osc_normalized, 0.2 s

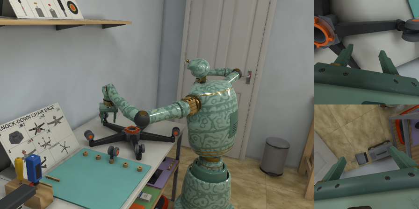R 328 -428 161, 0 -1 -100, 0 100 -1, 110. L 549 465 142, 10 -8 -99, 68 73 1, 66. Base. Camera -477 1608 791, 48 -81 -32, -85 -53 7

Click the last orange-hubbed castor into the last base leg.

[0.000, 0.000, 0.000, 0.000, 0.000, 0.000, -1.00, -0.257, 0.237, -0.013, 0.046, 0.037, -0.212, -0.19, 0.000, 0.000, 0.000]
